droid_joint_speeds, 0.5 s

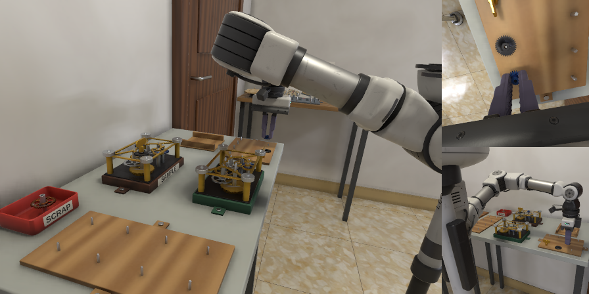R joints -9 110 90 109 72 84 -9, 557 -343 53, 1 0 -100, 100 -1 1, 11. Torso joints 525. Base. Camera 470 513 294, 25 -91 -33, -96 -29 6

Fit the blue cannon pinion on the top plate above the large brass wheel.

[-0.63, -0.07, -0.31, 0.34, -0.03, 0.19, 0.22, 0.92, 0.003, 0.000, 0.000, 0.000]
